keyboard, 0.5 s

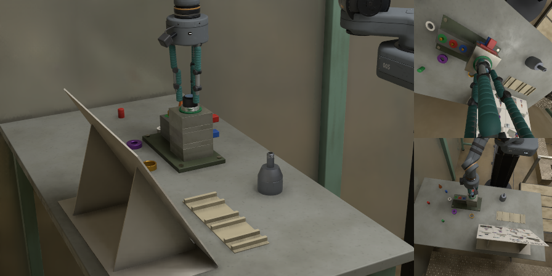R -54 548 1640, 0 100 0, 99 0 13, 36. Camera 719, -1 38 93, 100 2 0

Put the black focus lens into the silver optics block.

> f13 x35
